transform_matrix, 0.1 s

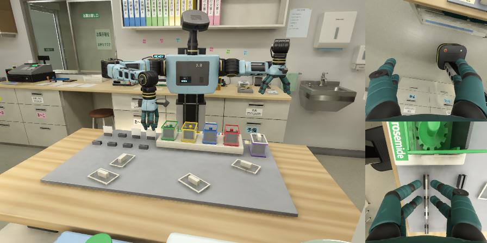R 466 -204 929, 1 0 -100, 98 -18 1, 16, tips 18 -16 131, 19 16 131, -19 16 131, -19 -16 131. L 301 420 1065, 0 0 -100, 0 -100 0, 112, tips 19 66 131, 19 -66 131, -19 -66 131, -19 66 131. Base. Camera 1382 -48 1281, -94 -1 -34, -1 100 0
right matrix: 0.178 0.984 0.006 0.466 0.984 -0.178 0.002 -0.204 0.003 0.006 -1.000 0.929; gripper: 0.016; thumb: 0.018 -0.016 0.131; index: 0.019 0.016 0.131; middle: -0.019 0.016 0.131; ring: -0.019 -0.016 0.131
left matrix: 1.000 0.002 -0.003 0.301 0.002 -1.000 -0.001 0.420 -0.003 0.001 -1.000 1.065; gripper: 0.112; thumb: 0.019 0.066 0.131; index: 0.019 -0.066 0.131; middle: -0.019 -0.066 0.131; ring: -0.019 0.066 0.131
base: 0.000 0.000 0.000

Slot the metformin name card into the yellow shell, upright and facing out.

right matrix: 0.179 0.984 0.006 0.466 0.984 -0.179 0.002 -0.204 0.003 0.006 -1.000 0.918; gripper: 0.006; thumb: 0.018 -0.010 0.131; index: 0.019 0.011 0.131; middle: -0.019 0.011 0.131; ring: -0.019 -0.011 0.131
left matrix: 1.000 0.002 -0.003 0.301 0.002 -1.000 0.000 0.420 -0.003 0.000 -1.000 1.065
